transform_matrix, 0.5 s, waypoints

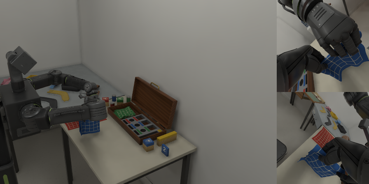R 405 7 149, 0 0 -100, -1 100 0, 2, tips 13 35 103, 18 50 105, 4 49 105, -11 45 102, -23 46 92. L 494 9 150, 0 0 -100, -2 100 0, 0, tips 14 -34 103, 18 -48 105, 4 -46 105, -10 -42 103, -23 -43 92. Base. Camera -119 -1412 1048, 50 75 -42, 84 -55 2
right matrix: -1.000 -0.015 0.003 0.405 -0.015 1.000 0.001 0.007 -0.003 0.001 -1.000 0.149; gripper: 0.002; thumb: 0.013 0.035 0.103; index: 0.018 0.050 0.105; middle: 0.004 0.049 0.105; ring: -0.011 0.045 0.102; little: -0.023 0.046 0.092
left matrix: -1.000 -0.017 -0.001 0.494 -0.017 1.000 -0.001 0.009 0.001 -0.001 -1.000 0.150; gripper: 0.000; thumb: 0.014 -0.034 0.103; index: 0.018 -0.048 0.105; middle: 0.004 -0.046 0.105; ring: -0.010 -0.042 0.103; little: -0.023 -0.043 0.092
base: 0.000 0.000 0.000

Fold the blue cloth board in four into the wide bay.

right matrix: -1.000 -0.001 0.001 0.411 -0.001 1.000 0.000 0.007 -0.001 0.000 -1.000 0.185; gripper: 0.000; thumb: 0.014 0.047 0.098; index: 0.017 0.042 0.102; middle: 0.004 0.045 0.103
left matrix: -1.000 0.005 -0.001 0.500 0.005 1.000 -0.002 0.007 0.001 -0.002 -1.000 0.188; thumb: 0.015 -0.047 0.098; index: 0.017 -0.039 0.102; middle: 0.004 -0.042 0.103; ring: -0.010 -0.042 0.102
